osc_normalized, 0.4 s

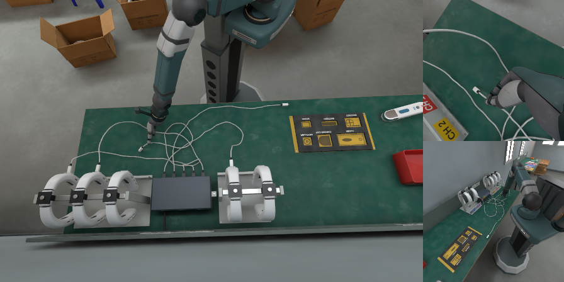R -92 -643 50, 24 -83 -50, -53 32 -79, 0, tips 15 40 125, 17 49 125, 6 45 63. Base. Camera 361 -732 989, -21 25 -94, 82 57 -3

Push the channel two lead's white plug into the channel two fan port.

[0.003, 0.018, -0.098, 0.032, 0.057, 0.100, 1.00, 0.000, 0.000, 0.000, 0.000, 0.000, 0.000, 0.000, 0.000, 0.000, 0.000, 0.000, 0.000]
